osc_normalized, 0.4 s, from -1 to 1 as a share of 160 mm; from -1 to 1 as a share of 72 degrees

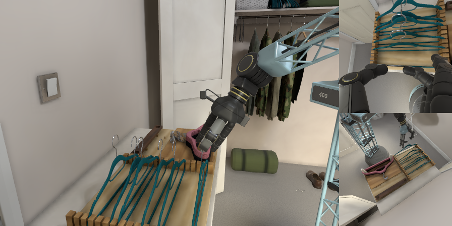R 677 14 214, 54 -3 -84, -47 -84 -27, 35, tips 0 -31 158, 30 100 174, 0 28 160, -30 103 173. Base. Camera 948 653 541, -23 -93 -30, -97 25 -1

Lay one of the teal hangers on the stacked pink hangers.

[0.004, -0.010, 0.591, 0.000, 0.000, 0.000, 0.73, 0.000, 0.000, 0.000, 0.000, -0.024, 0.013, 0.000, 0.000, 0.000, 0.000, 0.000, 0.000, 0.000, 0.000, 0.000]
